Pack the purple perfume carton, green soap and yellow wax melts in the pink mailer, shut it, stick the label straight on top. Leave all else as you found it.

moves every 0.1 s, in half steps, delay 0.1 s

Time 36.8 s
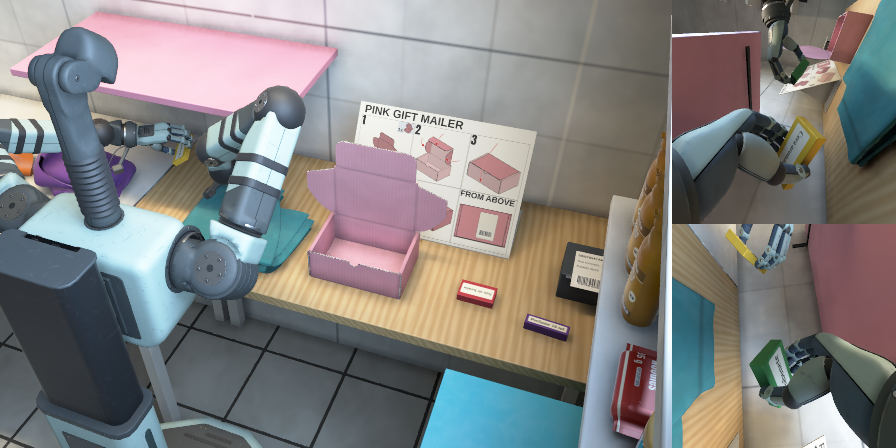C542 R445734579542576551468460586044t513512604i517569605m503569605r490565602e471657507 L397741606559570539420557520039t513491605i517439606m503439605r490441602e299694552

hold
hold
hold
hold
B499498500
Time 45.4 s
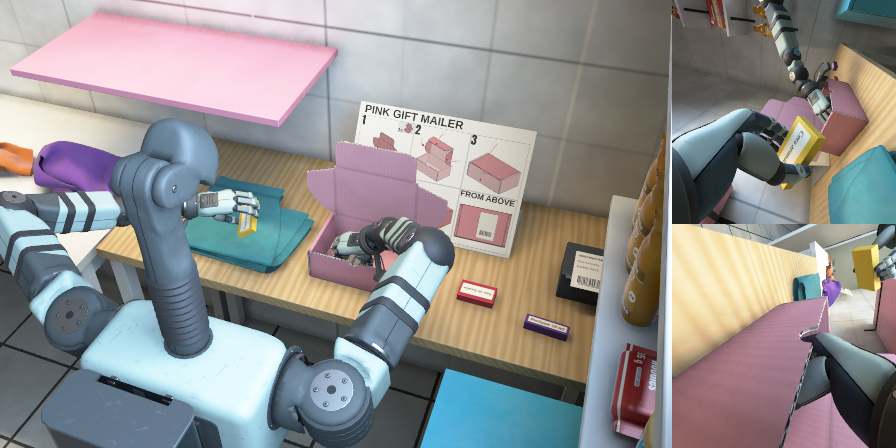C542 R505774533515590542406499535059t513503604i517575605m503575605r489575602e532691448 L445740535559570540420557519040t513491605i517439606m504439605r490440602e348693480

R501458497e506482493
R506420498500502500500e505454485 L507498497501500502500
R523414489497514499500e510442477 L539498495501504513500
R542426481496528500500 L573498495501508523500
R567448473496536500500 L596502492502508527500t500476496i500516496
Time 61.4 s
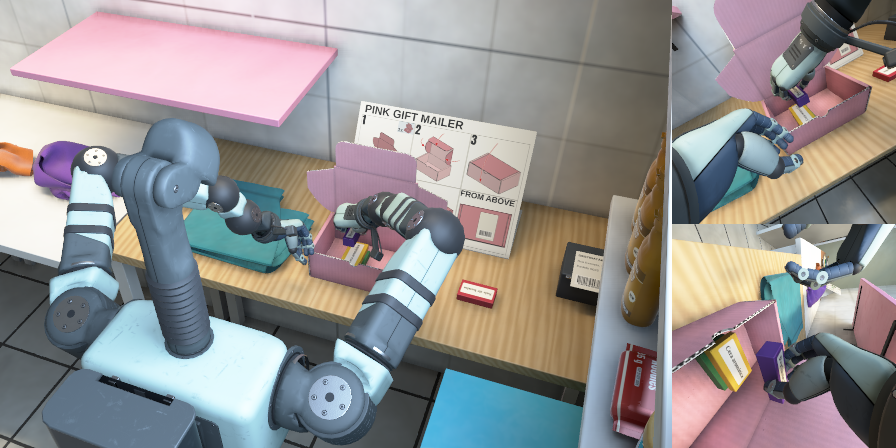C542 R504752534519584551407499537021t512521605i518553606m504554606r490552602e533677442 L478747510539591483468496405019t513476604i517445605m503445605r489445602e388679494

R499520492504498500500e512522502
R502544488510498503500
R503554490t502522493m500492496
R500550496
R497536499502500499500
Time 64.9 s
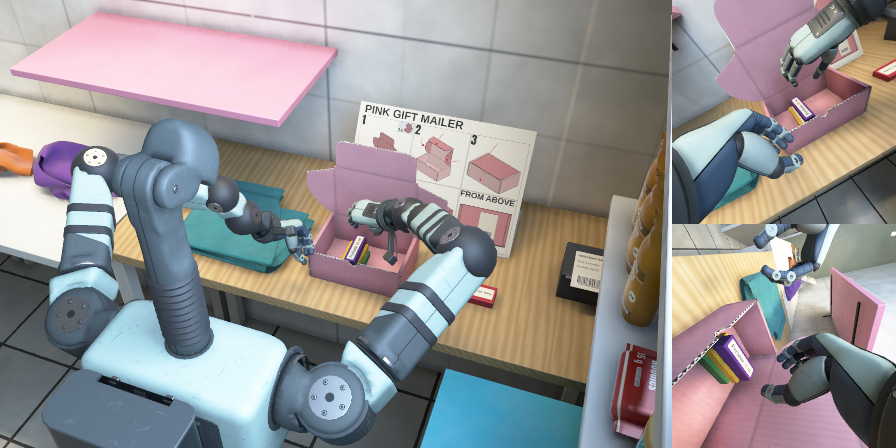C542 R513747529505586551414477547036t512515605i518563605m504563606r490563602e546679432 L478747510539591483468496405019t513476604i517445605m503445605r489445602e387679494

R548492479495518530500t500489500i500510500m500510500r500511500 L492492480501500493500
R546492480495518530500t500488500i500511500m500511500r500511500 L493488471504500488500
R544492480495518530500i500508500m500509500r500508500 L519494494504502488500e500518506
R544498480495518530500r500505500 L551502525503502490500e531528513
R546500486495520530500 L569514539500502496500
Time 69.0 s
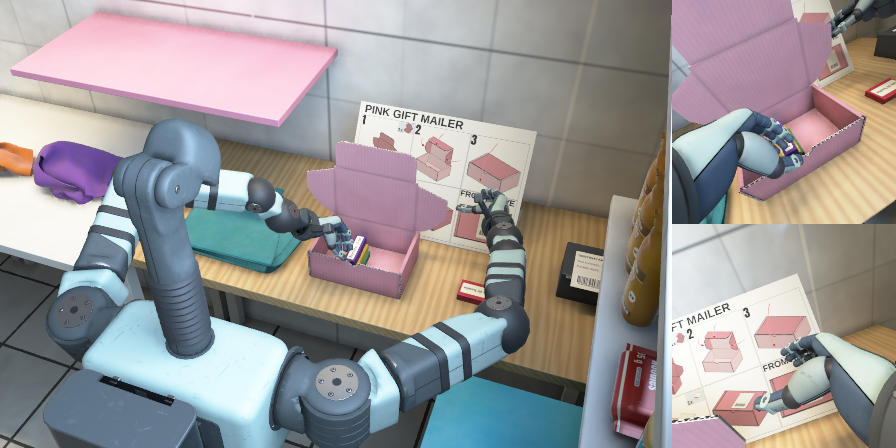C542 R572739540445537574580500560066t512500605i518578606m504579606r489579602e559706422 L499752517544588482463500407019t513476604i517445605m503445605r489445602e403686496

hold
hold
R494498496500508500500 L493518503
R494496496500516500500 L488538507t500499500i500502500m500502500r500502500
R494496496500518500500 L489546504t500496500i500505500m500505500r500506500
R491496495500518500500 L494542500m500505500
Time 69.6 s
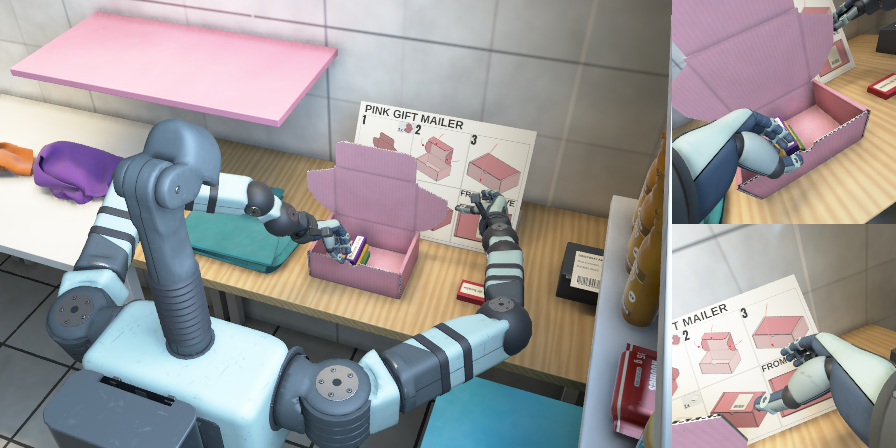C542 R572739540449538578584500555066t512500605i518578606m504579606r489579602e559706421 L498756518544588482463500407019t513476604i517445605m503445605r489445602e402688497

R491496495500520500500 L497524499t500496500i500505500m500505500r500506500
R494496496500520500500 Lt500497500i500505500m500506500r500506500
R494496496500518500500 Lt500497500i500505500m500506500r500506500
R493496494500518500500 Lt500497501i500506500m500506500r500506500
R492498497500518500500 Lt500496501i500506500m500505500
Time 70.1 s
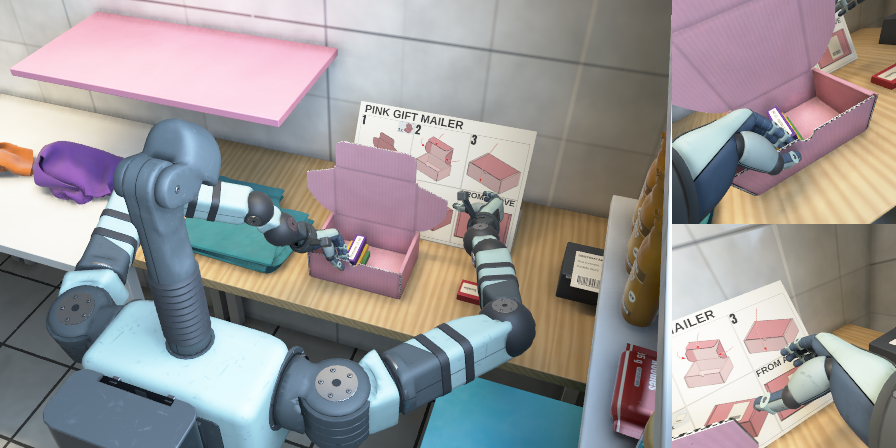C542 R571738539464537585592500539066t512500605i518578606m504579606r489579602e560705419 L497762519544588482463500407006t513471604i517453606m503453606r489454603e403692497

R492496497500518500500 Lt500496500
R492496497500518500500 Lt500494498i500504499m500502499r501502499
R492496497500520500500 L499500496t501483493i499509496m500505497r501504498
R487498494499522498500e493506516 L499506496t503474487i499514493m501508495r501505497
R481496495499522498500e492510518 L497512499t504471485i499516492m501509495
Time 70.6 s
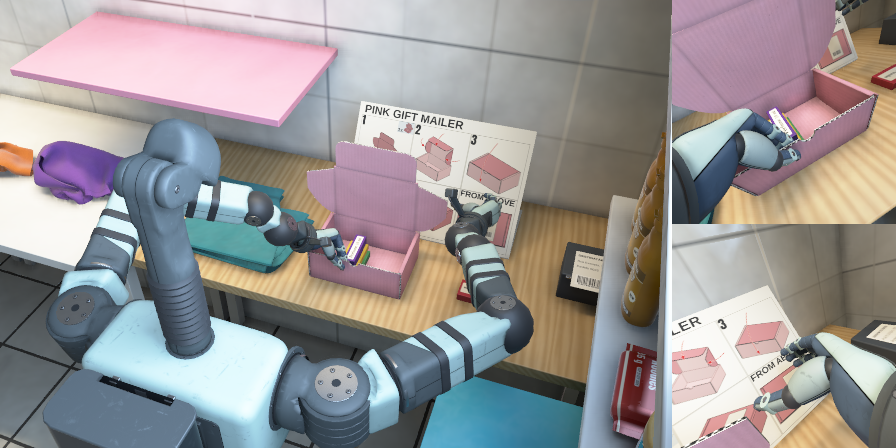C542 R570738538479538590598501522066t512500605i518578606m504579606r489579602e559704421 L497762519544588482463500407000t513469605i517457606m503457606r490457603e403692497

R482498492502514499500 L497516499501500502500i499516492m501509495
R485500489504506499500 L497520499
R486502480506502498500 L497522499
R481502473507500497500 L497520497t503472485r501503499
R475502469511498496500t501498499
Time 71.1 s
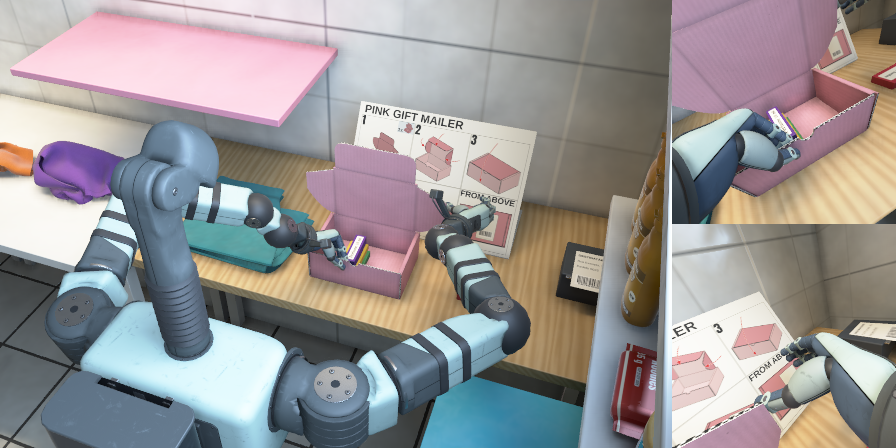C542 R566738535491535593599499511064t512502605i518578606m504579606r489579602e559706421 L497762519544588483463501407000t514468604i518459605m503458605r490458602e403693497

R470502467511498496500
R464504469507500497500t500496499
R463502476t500495499
R463502482500498500500t500495499
R463502489500494500500t500495499
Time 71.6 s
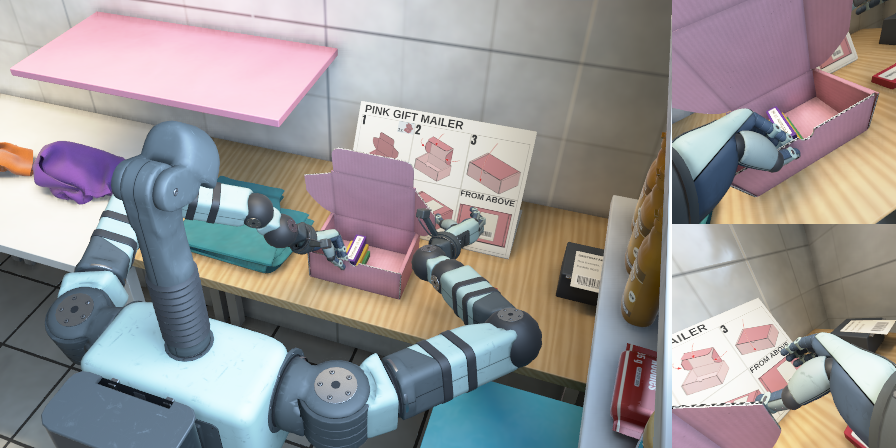C542 R560738527491529595599495511063t513502605i518578606m504579606r489579602e562706415 L497762519544588483463501407000t514468604i518458605m503458605r490458602e403693497

R463500500496486500500
R465498510492476501500
R474498517492468501500t500497500
R482498520492464501500t500501500i500499500m500499500r500498500
R481500523490464502500t501506501i500496500m500495500r500494500
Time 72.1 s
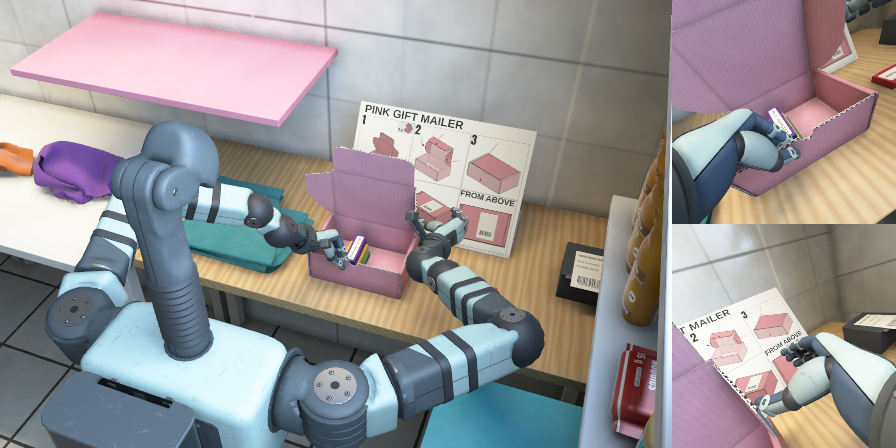C542 R550739527475533591596497528066t512500604i518578606m504579606r489579602e562704414 L497762519544588483463501407000t514468604i518458605m503458605r490458602e403693497

R478498526490464502500
R477498529494464502500t500505500i500496500m500496500r500494500
R476500527498464501500t500503500i500496500m500495500r500495500
R478502526500464500500t500502500i500496500m500495500r500495500
R480500525502464499500t500503500i500496500m500495500r500495500
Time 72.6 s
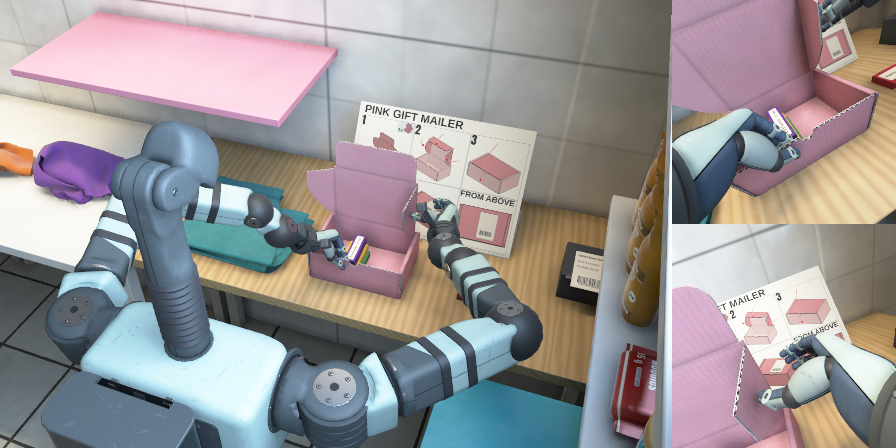C542 R544738534445538575581501559053t513508605i518573606m504573606r489572602e561702416 L497762519544588483463501407000t514468604i518458605m503458605r490458602e403693497

R482500524500464500500t500504500i500496500m500495500r500495500
R483500522500464500500i500496500m500494500r500495500
R484500519500466500500t500504500i500496500m500494500r500495500
R485500517500470500500t500504500i500495500m500494500r500495500
R485500512500482500500t500504500i500495500m500494500r500495500
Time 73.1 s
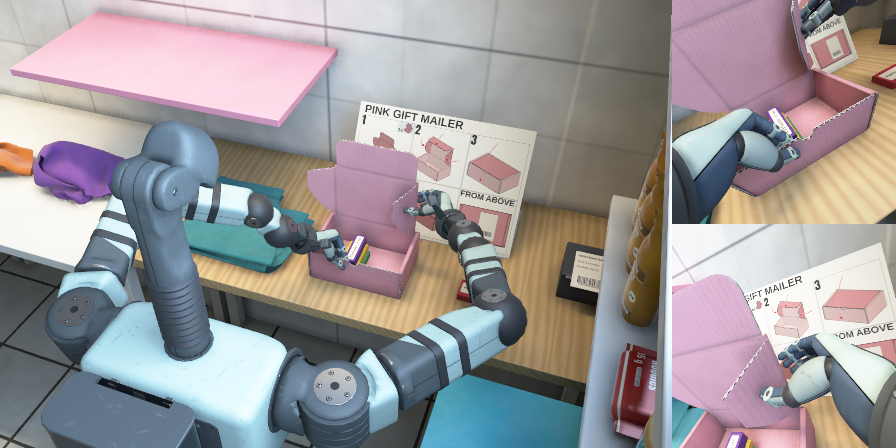C542 R539738539423537552556500583041t512512605i518567606m504565606r490564602e557704425 L497762519544588483463501407000t514468604i518458605m503458605r490458602e403693497

R486500508t501499500i500495500m500494500r500495500
R485500506i500494500m500494500r500495500
R484500504i500494500m500494500r500495500
R484500504i500494500m500494500r500495500
R487500505i500494500m500494500r500495500
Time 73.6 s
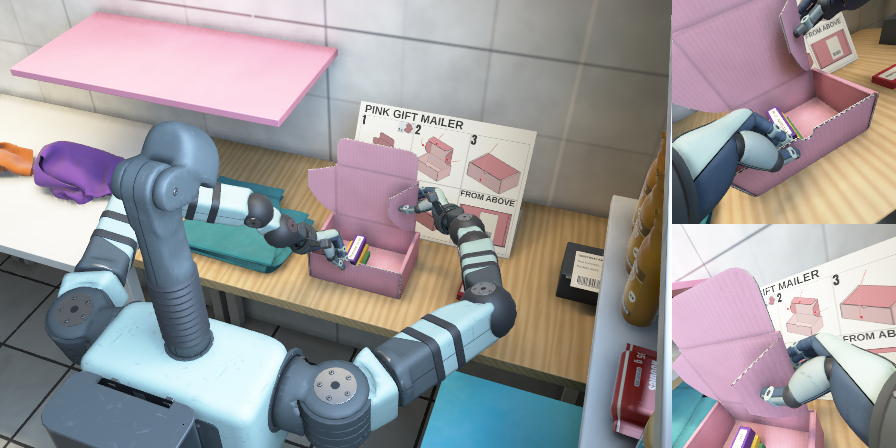C542 R536738541419537546549500587033t512513604i518560606m504557606r490557602e555704428 L497762519544588483463501407000t514468604i518458605m503458605r490458602e403693497

R489500504i500494500m500494500r500495500
R489500504i500494500r500495500
R489500504i500494500m500500499r500495500
R490500502i500494500r500495500
R494500500i500493499r500501500
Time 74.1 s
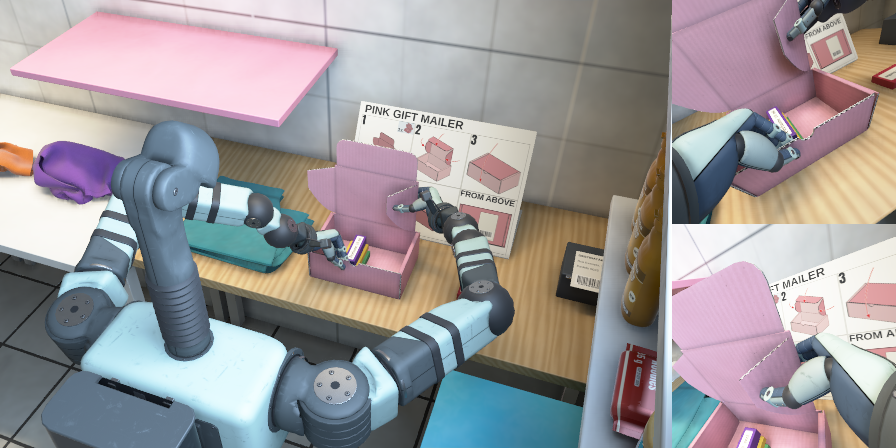C542 R533738542419537546549500587026t512511605i517550606m504550606r489550602e554704429 L497762519544588483463501407000t514468604i518458605m503458605r490458602e403693497

Ri500493499
Rt501510499i500496498m500498499r500498499
Rt502522496i499491496m500495498
Rt503532491i499486493m500492497r500496499
Rt503528491i499485492m500493497r501497499 L497516497t501485494i499508496m500504498r500502499
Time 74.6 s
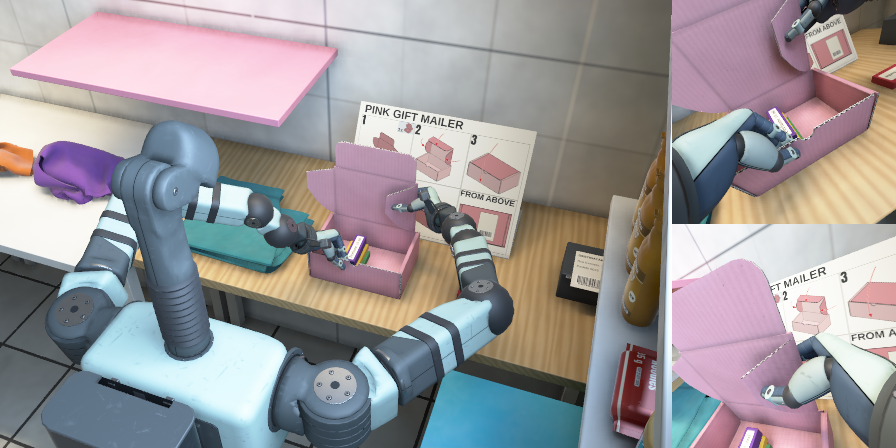C542 R532739542419537546549500587018t512517604i518545605m504549604r489548602e554704429 L497762519544588483463501407000t514468604i518458605m503458605r490458602e403693497

R498498501t502520493i498483492m500492498r501497499 L497508497t499500500i500501500m500501500r500501500
R498498501t502519493i497481491m500493498 L497502497t500501500i500499500m500499500r500499500
Rt502520493i498480491m500493498 L498498494
Rt501511497i499491496m500497499r500499500 L498494494t500500499i500499500m500499500r500498500
R496498495t500501499i500501499m500502499r500501500 Li500499500m500499500
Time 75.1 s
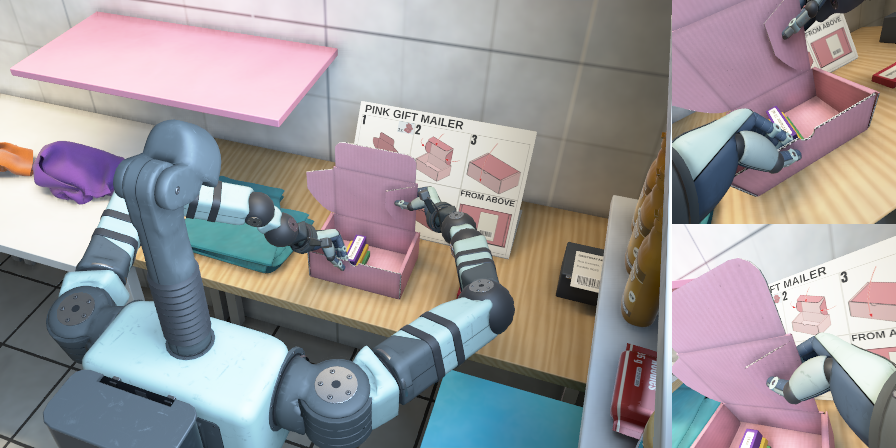C542 R532739543419537546550500587003t513526603i517541605m503543603r490545601e554704429 L497762519543589483463500407001t514470604i519457605m503457605r490457602e403692497

Rt500501499i500504500m500502499r500502500 Lt500504499i500495499m500495499r500495500
R499498498t500500499i500502499m500502499r500502500 Lt499509500i500488499m500492498r500494499
Ri500501500m500502500r500502500 Lt499510501i499486500m500489500r500490500
Rt500499500i500501500r500502500 Lt499506501i499491501m500491501r500490500
Rt500496500i500505500m500505500r500506500 Lt500501500
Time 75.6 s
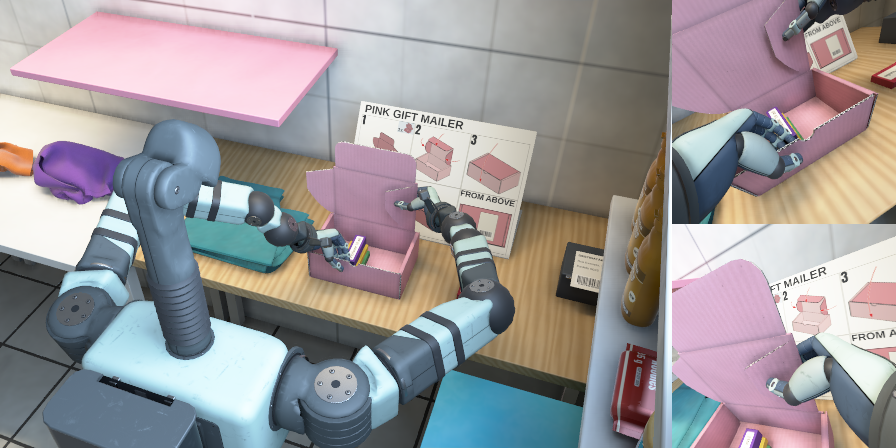C542 R532738542419537546550500587009t512524603i518545604m503546603r490547601e554704429 L497762518543589483463500407017t513477604i519447605m503449604r490450602e403691497

Rt501490501i500515500m500512501r500508500 Lt500499500
Rt501484501i500521499m500515502r500512501
Rt501481501i500519500m500516502r500515501
Rt501484500i500510500r499512501
Rt501489500i500503501
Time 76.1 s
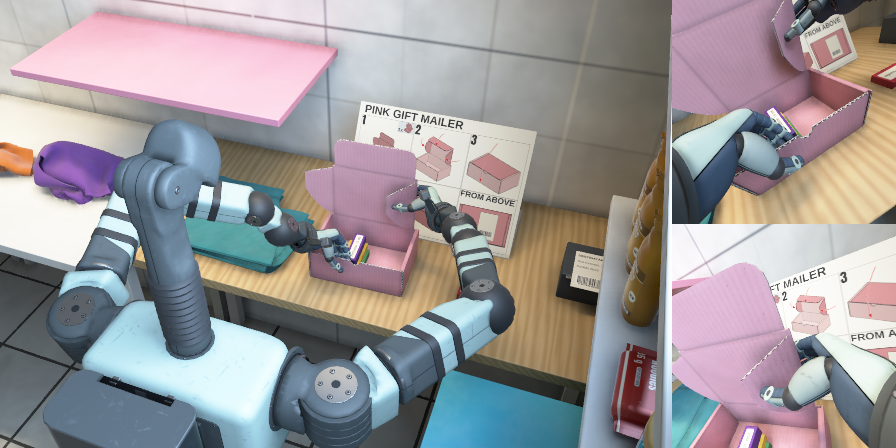C542 R532738542419537546550500587041t513509604i518564604m503561605r490560602e554704429 L497762519543589483463500407022t513478604i518443606m503444605r490443602e403691497

hold
Rt501498500m500501500
Rt500502500m500501500r500501500
Rt500504500
Rt499505500
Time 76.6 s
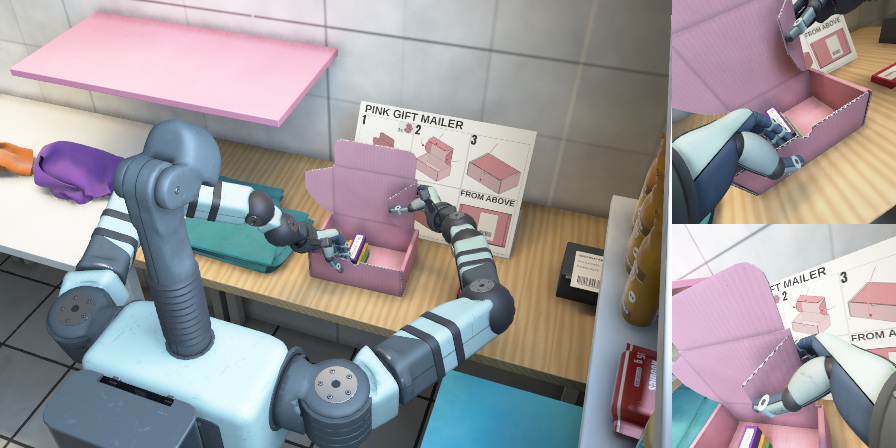C542 R532738542419537546550500587056t513499604i518567605m503567605r489567602e554704429 L497762519543589483463500407022t513478604i518443606m503444605r490443602e403691497

Rt499505501
Rt499505501
Rt499505501
Rt500505500
Rt500505500
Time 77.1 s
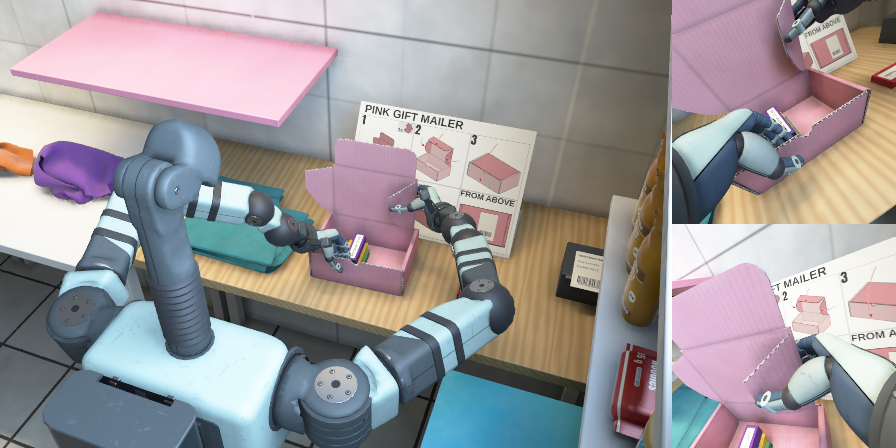C542 R532738542419537546550500587051t513504605i518567605m503568605r489568602e554704429 L497762519543589483463500407022t513478604i518443606m503444605r490443602e403691497

hold
Rt500503500
R500500496 L497480499
R506500489502498499500 L498440501e492476497
R520500479501504497500e512508482 L487422511500496494500t500503500i500497500m500497500r500497500e475472497
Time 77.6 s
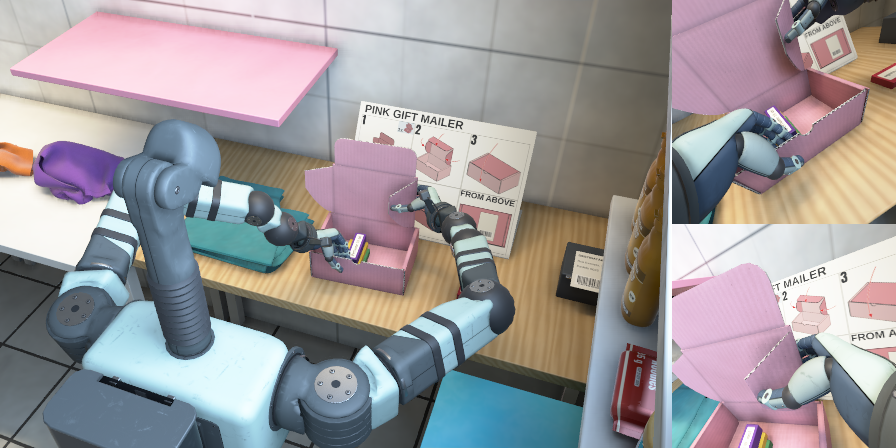C542 R532739542419537546550500587047t513508605i518567605m503568605r489568602e554704429 L497760519543589483463500407022t513478604i518443606m503444605r490443602e403690497

R537500468499520498500 L463438532498488484500t500506500i500494500m500493500r500494500
R552498464500534500500t500500499 L441464552497482477500t500509500i500491500m500490500r500491500
R561496469500536500500t500503500 L430482562496478474500t500511500i500489500m500489500r500489500
R547506473496528495500t500508500i500495500m500497500r500499500 L430494569496478474500t500512500i500489500m500489500r500489500
R512524471487508484500t500502500i500499500m500499500 L436496571498480473500t500512500i500488500m500489500r500488500
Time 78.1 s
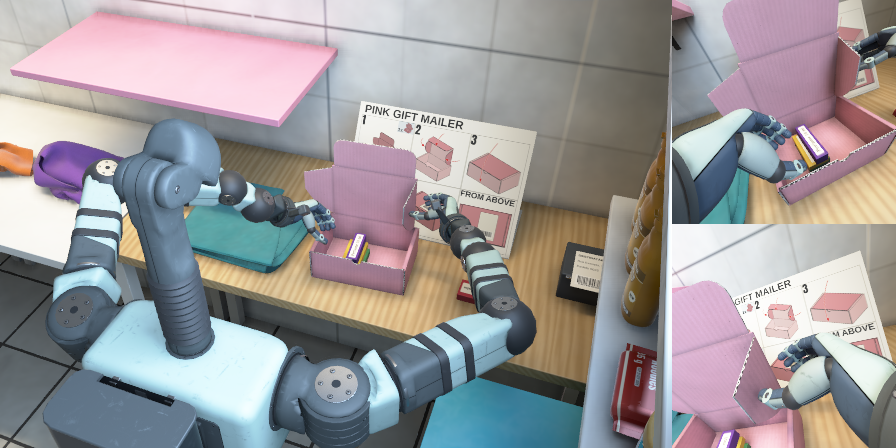C542 R545739535431538561566500575046t513509604i518567605m503568605r489568602e561704418 L487746529558580487475503403039t513486604i518435606m503434605r490434602e387689496

R484536465480494476500t500503500i500496500m500496500r500495500 L441496573498480473500t500510500i500490499m500490500r500491500
R474538457479488474500t500504500i500495500m500494500r500492500 L445492578498478473500r500494500
R470532447479486474500t500508500m500490500r500490500 L452490579498478473500i500497500e473536496
R465522439479484474500t500510500i500495500m500495500r500494500 L463488581498480473500e489536500
R454512439481484473500t500504500i500495500m500495500r500495500 L475486583498480473500e506532504
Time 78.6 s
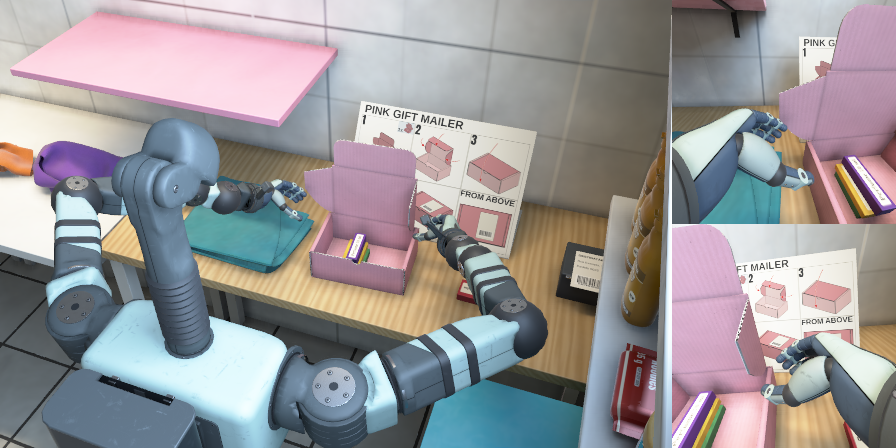C542 R542748525439560552564499577032t513516604i518561605m503561605r489561602e563698413 L472744551578563499496504400065t513499604i518421605m503421605r490421602e372697495

R441504444481482473500t500504500i500495500m500497500 L489484586498478473500
R425498457481480473500t500506498i500495499m500497499 L501484584498478473500
R411498475483478474500t501518495i500490497m500494498 L510484580500480474500
R405500493487476477500t500501500i500499500m500499500e470474555 L514488561501484480500
R407506505487474479500t500503500i500497500m500499500 L509494529
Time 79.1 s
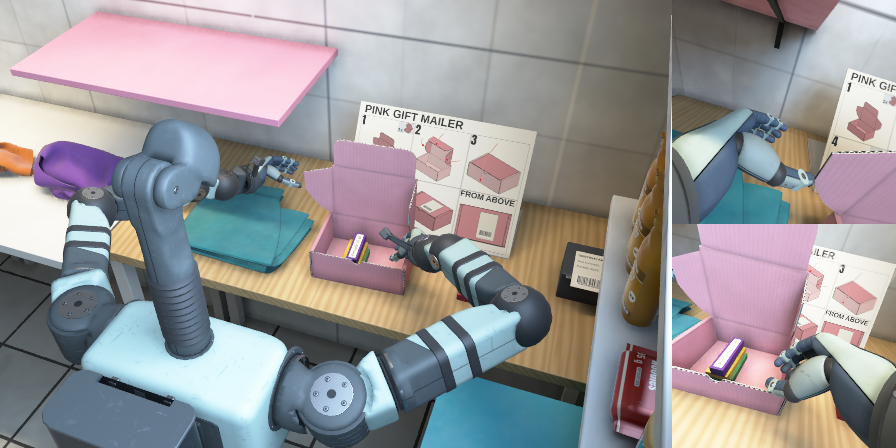C542 R527750512449580532551499586017t513525604i518554605m503555605r489556602e561689413 L470740572589543513514501401066t513500604i518421606m503421605r490421602e379705497

R428506507490480485500t499491502i500505501m500502501
R463500504495490493500i500503501
Rt500495501
R500498496
hold
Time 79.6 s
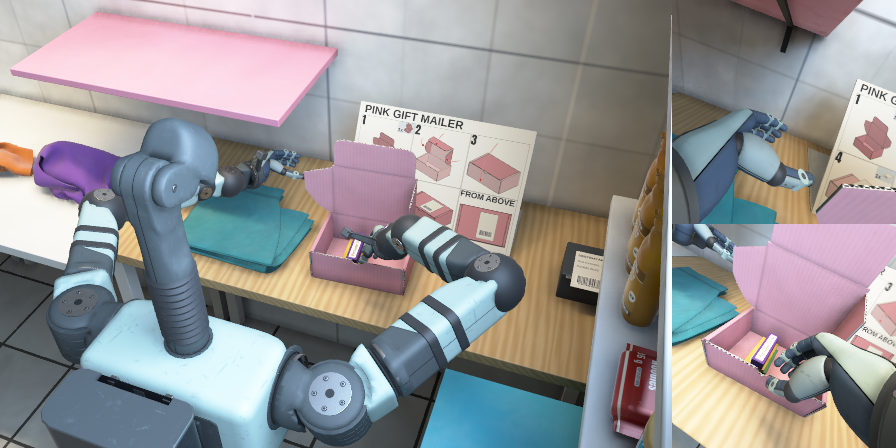C542 R510752513456588517536500593018t512524604i518555605m503555605r489556602e555685424 L472739579591538517519500402066t513500604i518421606m503421605r490421602e383706497

hold
hold
hold
hold
R505520507502494499500 L500496494500490500500
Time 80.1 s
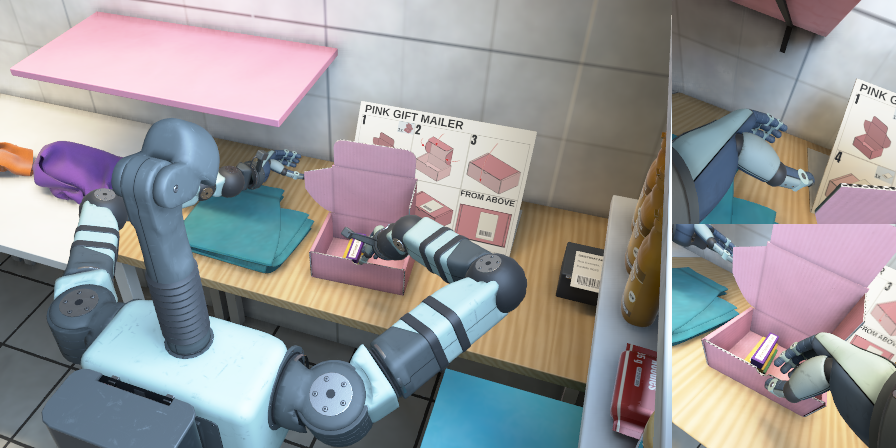C542 R510752512456588517536500593019t513524604i518555606m503555605r489556602e555685424 L472739579591538517519500402066t513500604i518421606m503421605r490421602e383706497

R510542513502488499500t500501500i500497499m500499500r500497500 L497496493500482500500
R507548508t500505500i500494499m500496500r500494500 L498496494500480500500
R503542501500498500500i500494500 L498498494500478500500
R499524498m500495500r500494500 L497496493502478499500
Rt500504500i500496500m500495500r500494500 L496496491502480499500
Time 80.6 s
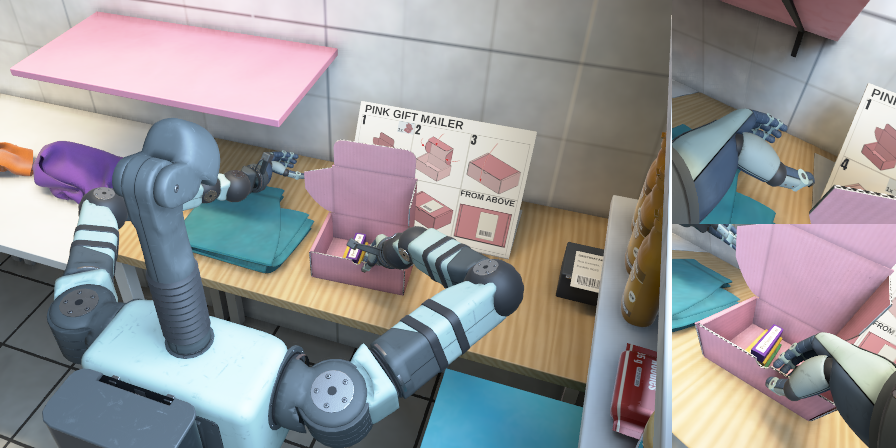C542 R511761515456588514531500595012t513527604i518550605m503552605r489551603e555690426 L471739578587538531533500406066t513500604i518421606m503421605r490421602e383705497

Rt500504500i500495500m500495500r500494500 L497498493500480500500
Rt500504500i500495500m500495500r500494499 L497498493500478500500
Rt500504500i500495500m500495500r500499499 L499498492500478500500
Rt500504500m500495500 L500496494500480500500
Rt500505498i500496498m500499499r501498499 L498496494500480500500
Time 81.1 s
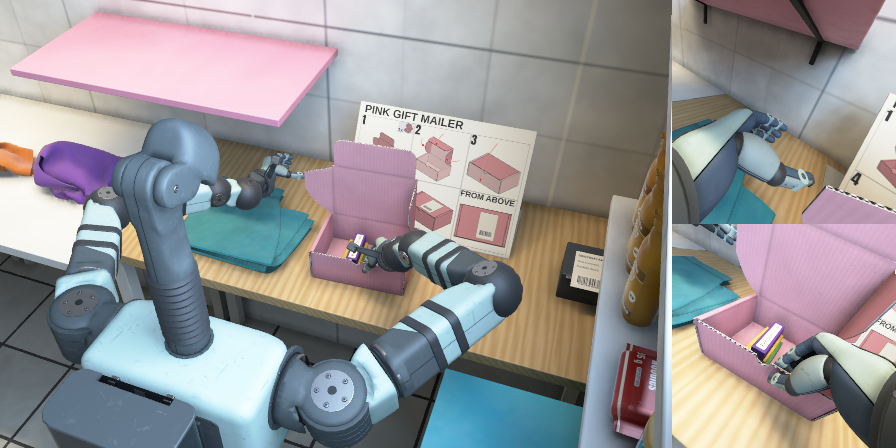C542 R511762515456588515531500595001t513531605i518545606m503545605r489545602e555691426 L470738577580537548551500414066t513500604i518421606m503421605r490421602e385705498

R499500496t502516493i499490495m501497497 L499498492500478500500
R499506496t503526487i498485492m501494495r501497499 L504496488500476500500
R499512498t503527486i498484492m501493496r500497499 L509496484500476500500
R499516498 L506498483500486500500
R499520498 L502500484502496499500
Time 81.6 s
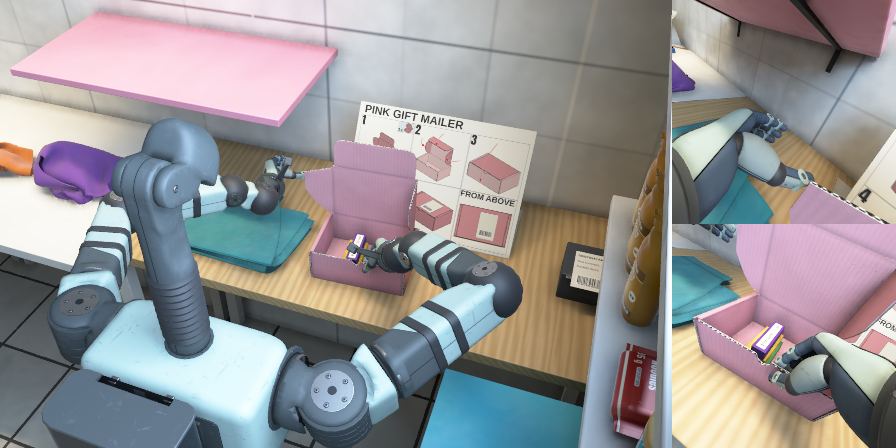C542 R511763514456588515531499595000t513533604i519543605m504544604r490544602e555691426 L470738576569537562567500425066t513500604i518421606m503421605r490421602e392707498

Rr501497499 L497502477506500498500t500501500
Rr501496498 L498502468509500496500
L499502460512500497500
L503504454512500497500t500503500
L508504454
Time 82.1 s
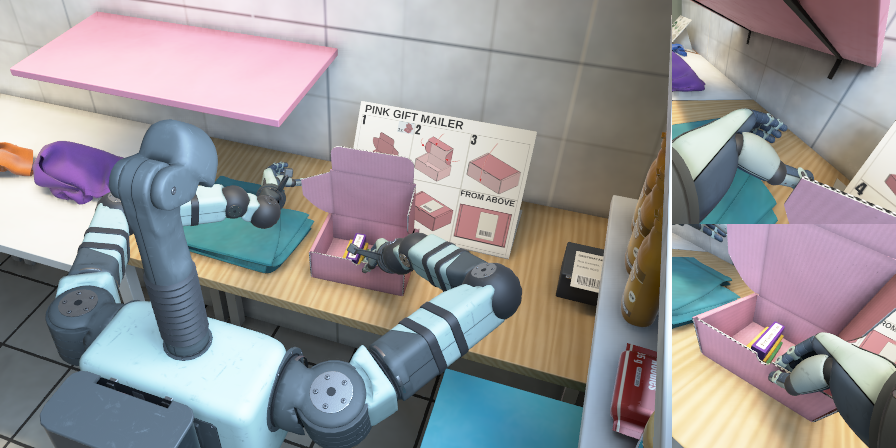C542 R512763515455588516531499595000t514533604i519543605m504543604r490543601e555692426 L470738568567531567570503428064t513498605i518421606m503421605r490421602e390707498

L512504459502500499500t499504499
L516502465500502500500
L520502470500506500500t499504499
L527500476496514501500
L531498486493522505500e496492501
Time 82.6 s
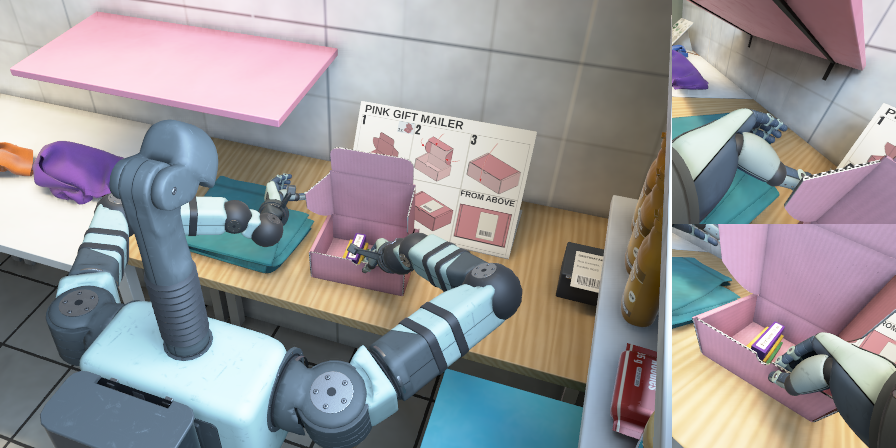C542 R512763515455588516531499595000t514533604i519543605m504543604r490543601e555692426 L473738558568529567569505428066t512499604i518421606m503421605r490421602e390708498

L529498497493530505500t501503499e489478500
L526502505493536503500t501500500m501502500r500501500e484472498
L529500508491538504500t501496500i500503500m501505500r500505500
L533500508491536504500t500495500
L533500508494536502500t500495500i500503500m500505500r500505500
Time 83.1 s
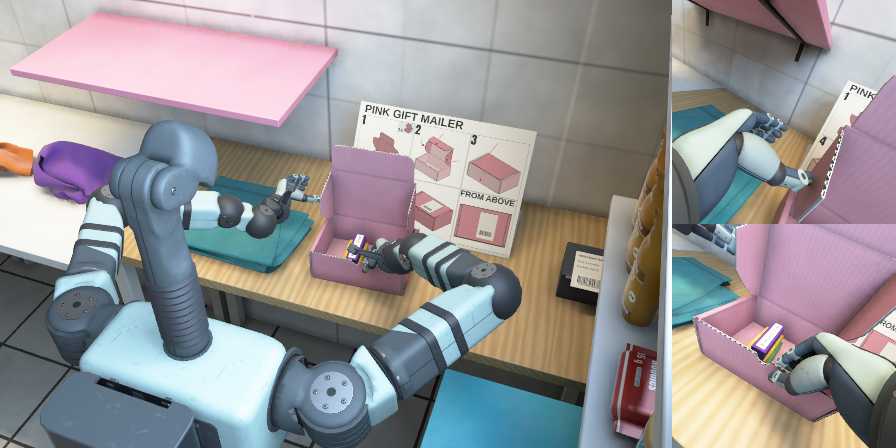C542 R512763515455588516531499595000t514533604i519543605m504543604r490543601e555692426 L482738556583535542545501410063t513497604i518422606m504423605r490422602e387703498

L535500506498536501500t500495500i500503500m500505500r500505500
L531500507500536500500t500495500i500503500m500505500r500505500
Rm499495498 L531500507500538500500t500496500i500503500m500505500r500505500
L529502508500536500500t500496500i500503500m500505500r500505500
L526502507500536500500t500496500i500504500m500505500r500505500
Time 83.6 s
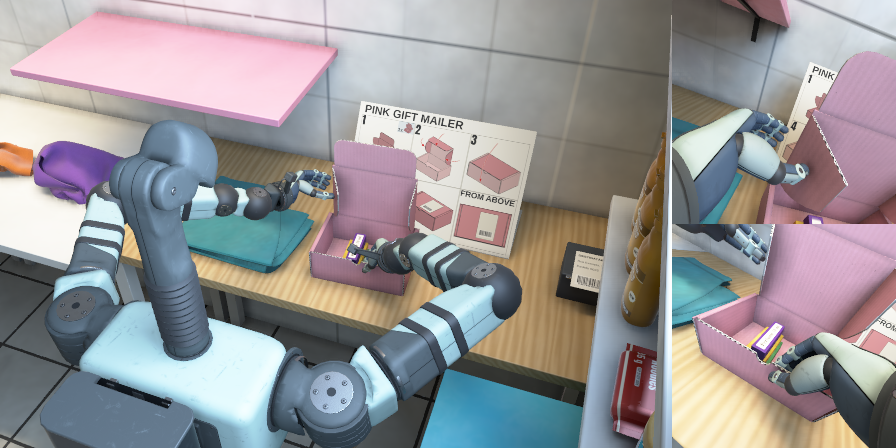C542 R512763515455588516531499595000t514533604i519543605m504543604r490543601e555692426 L490738557592537514515500401049t513489604i518426606m504430605r490430602e388702498

L524502507500534500500m500505500r500505500
L520500507500530500500t501497500i500504500m500505500r500505500
L518500502500518500500t501497500i500504500m500505500r500505500
L516500496t501502500i500504500m500505500r500505500
L513500495i500505500m500505500r500505500
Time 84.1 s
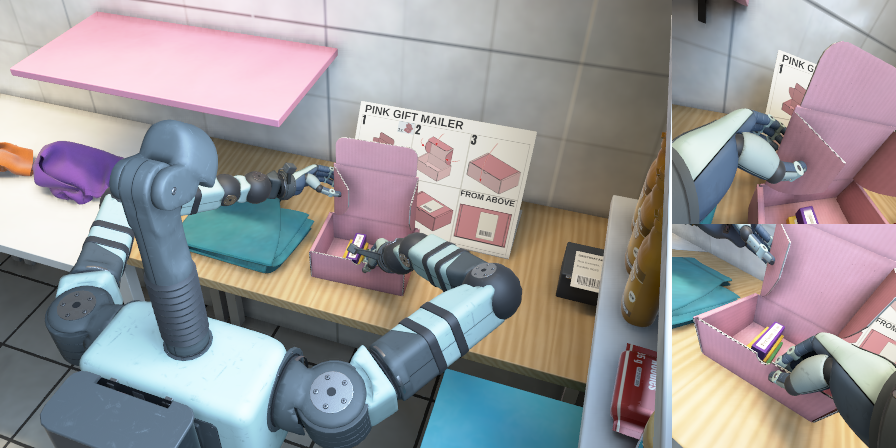C542 R512763515455588516531499595000t514534604i519543605m503544604r490543601e555692426 L496738557591538484483500401037t512485604i518432606m504438605r490438602e394703498

L512498493i500505500m500505500r500505500
L513498495i500506500m500505500r500505500
L513500495i500506500m500505500r500505500
L511500496i500506500m500505500r500505500
L509500496i500506500m500505500r500505500
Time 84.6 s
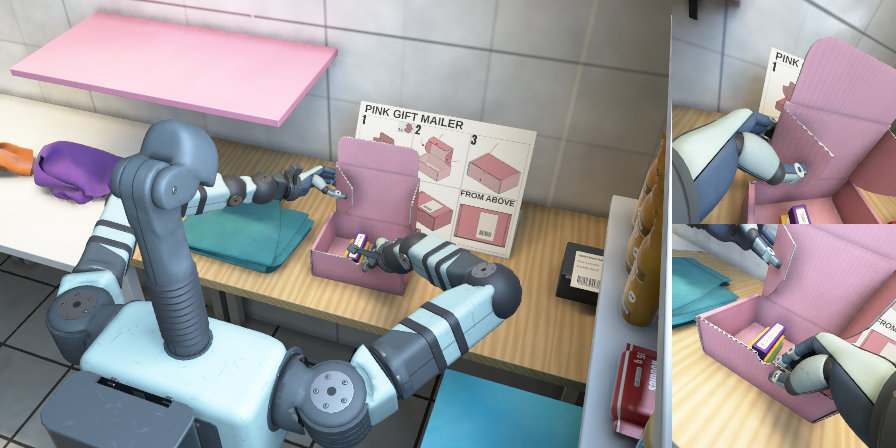C542 R512763515455588516531499595000t514534604i519543605m503544604r490543601e555692426 L500738556591537484483500401033t512488604i518440606m504445605r490445602e396703498

L509500496i500507500m500505500r499500500
L507500497i500507500m499500500
L506500498i500507500
Li500507499r500499500
Li500507499
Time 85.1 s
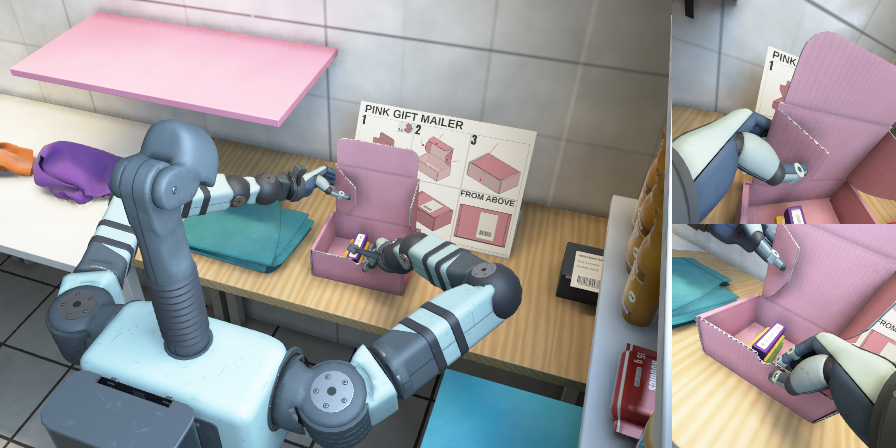C542 R512763515455588516531499595000t514534604i519543605m503544604r490543601e555692426 L502738556591537484483500401027t512488604i518449606m503448606r489446602e398703498

Lt501491499i500504498m501503499r501502499
Lt502478496i499509496m501506497r501503499
Lt503468492i499513494m501509497r501504499
Lt503472492i499515493m500507497r500503499
L500500500i499516493m500507498r500503499
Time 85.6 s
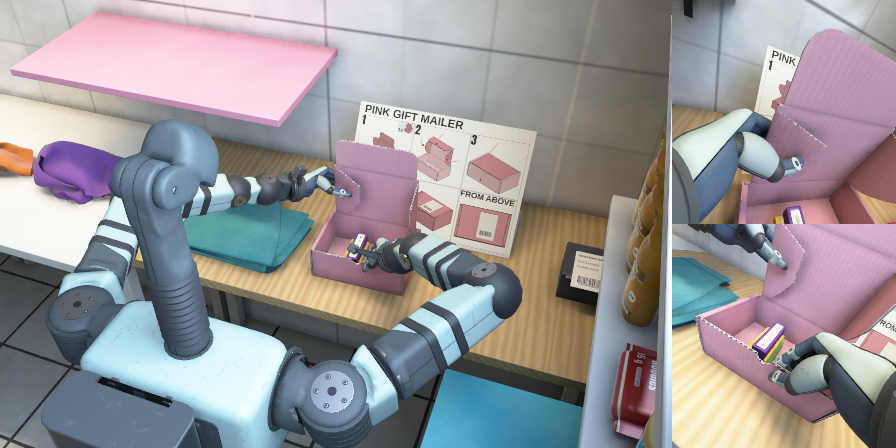C542 R512763515455588516531499595000t514534604i519543605m503544604r490543601e555692426 L502738555591537484483500401007t513474602i517456604m504453603r490449602e398703498

Rt501526487i497483492m501495498 Lt502483494i499519492m500509497
hold
Lt502480492i498520491m501510496
R498520494 Lt502478491i498519491
R498516494t500514494i498491496m500497498r500498499
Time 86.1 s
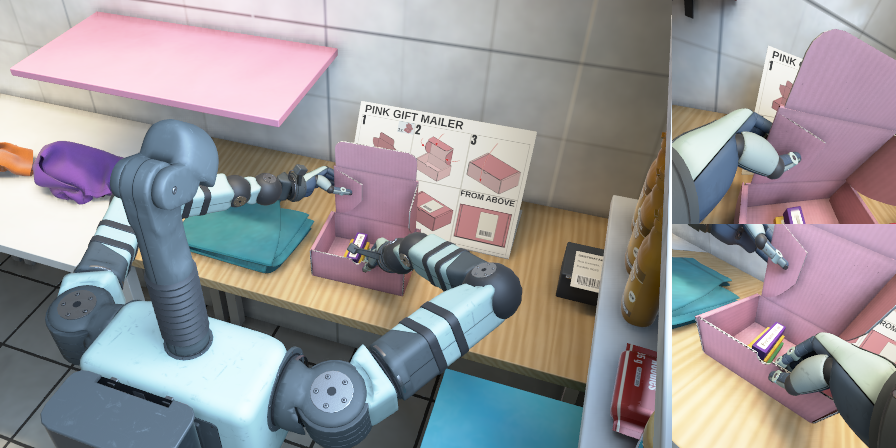C542 R512763515455588516531498595000t514534604i518543605m503544605r490543601e555692426 L502738556591537485483500401003t512473603i517458605m504456604r490452601e398703498

R498508494t500501500i501500500m499500500r500500501 L503502497
R498502494t500499500i500501500m500501500r500501500 L505502496
R498498494
R498496494t500499500i500500499m500501500r500501499 Lt501488496i499509496m499505498
R499496496i500501500m500501500r500501500 L500500496t499500500i499500500m500501500
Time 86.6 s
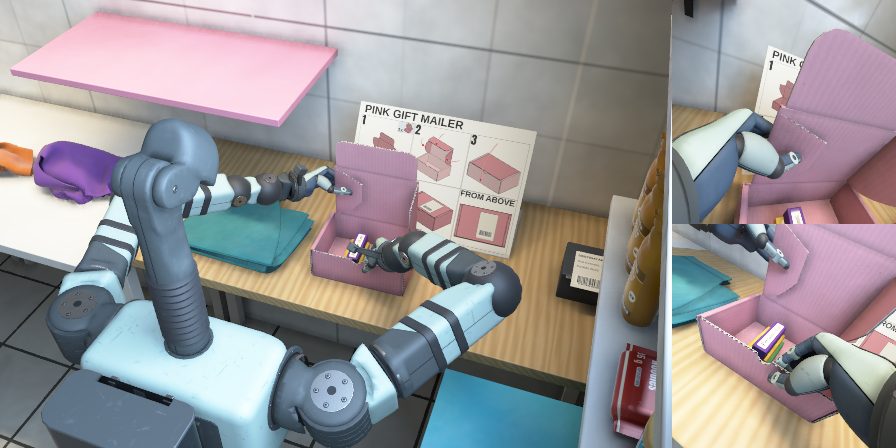C542 R512763515456588515531500595001t514532604i519546606m503545605r490544602e555691426 L502738556592537484483500401003t513474603i518459605m505457604r490452601e398703498

Rt500495500i500505500m500506500r500505500 Lt500501500i500499500m500499500r500499500
Rt500490500i500512500m500509500r500510500 L497500497
Rt499490500m501510500r500510500 Lt500500499i500499499m500499499r500498500
Rt499494500i499507499r500508501 Lt500501499m500499499r500498500
Lt500504500i500495500m501495500r500495500
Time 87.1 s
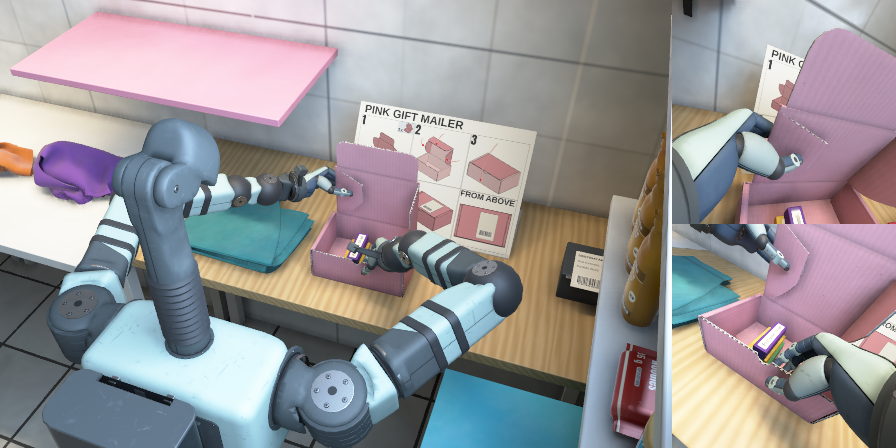C542 R511763514456588515531500595018t513524604i519555606m503553605r489553601e555691426 L502739555591537484483500401008t513476603i518457605m505455605r490451601e398703498

Ri499500500 Lt500508501i500489499m500488500r500491501
Rr500501500 Lt500512501i500482499m499484500r500487501
L497496499t500515501i499480499m498485501r500487501
R499498498 Lt500517500i500485501m498488501r500488501
Lt500514499
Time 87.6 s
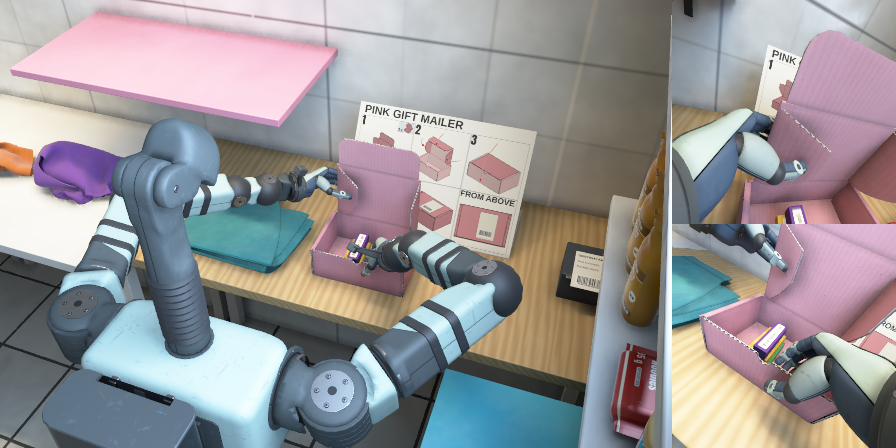C542 R511762514456588515531500595023t513522604i517557605m504557605r489557602e555691426 L502739556591538484483500401036t512488604i518440604m505439605r490438602e397703498

Li500498501r500497500
Lt501503499
Lt501499500r500501500
Lt501497501
Lt501495501
